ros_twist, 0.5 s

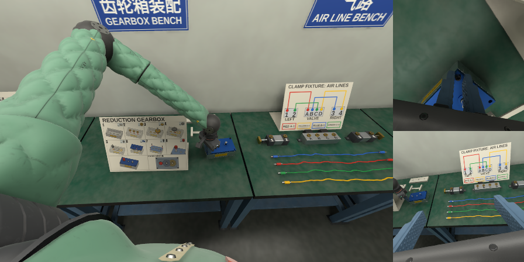R 420 -583 1372, 77 40 -50, 46 -89 1, 110. L 635 97 890, 0 1 -100, 60 80 1, 14. Base. Head 16 47. Camera 137 17 1593, 65 19 -73, 28 -96 0

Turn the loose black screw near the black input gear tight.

right_twist: {linear: {x: -0.001, y: 0.001, z: 0.001}, angular: {x: 0.00, y: 0.00, z: 0.00}}
right_gripper: {position: 0.110}
left_twist: {linear: {x: -0.001, y: 0.000, z: -0.001}, angular: {x: 0.00, y: -0.01, z: 2.10}}
left_gripper: {position: 0.014}
cmd_vel: {linear: {x: 0.000, y: 0.000}, angular: {z: 0.000}}
head: {pan: 0.00, tilt: 0.00}
